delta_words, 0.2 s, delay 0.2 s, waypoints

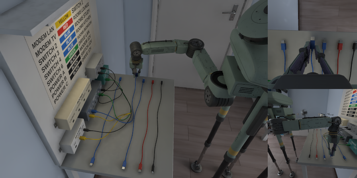R 21 831 1086, 4 97 26, 99 0 -14, 14. Base. Camera 894, 0 67 75, 100 0 0

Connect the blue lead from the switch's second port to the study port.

R left 20 up 72 near 50 ccw 13 close 14 B500500500
